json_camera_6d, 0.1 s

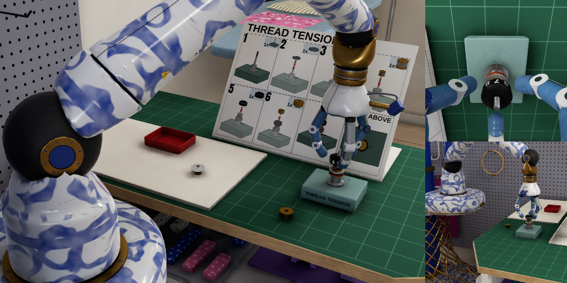R 248 25 1040, -2 91 42, -86 20 -48, 47, tips 0 -32 146, 27 16 147, -27 16 147. Base. Camera 551, 2 -91 -42
{"arm": {"position": [0.248, 0.025, 1.040], "rotation": [0.515, 0.371, -0.773, -0.857, 0.199, -0.475], "gripper": 0.047, "thumb": [0.000, -0.032, 0.146], "index": [0.027, 0.016, 0.147], "middle": [-0.027, 0.016, 0.147]}, "base": [0.000, 0.000, 0.000]}

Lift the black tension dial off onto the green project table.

{"arm": {"position": [0.248, 0.027, 1.041], "rotation": [0.515, 0.371, -0.773, -0.857, 0.200, -0.474], "gripper": 0.046, "thumb": [0.000, -0.032, 0.146], "index": [0.027, 0.016, 0.147], "middle": [-0.027, 0.016, 0.147]}, "base": [0.000, 0.000, 0.000]}
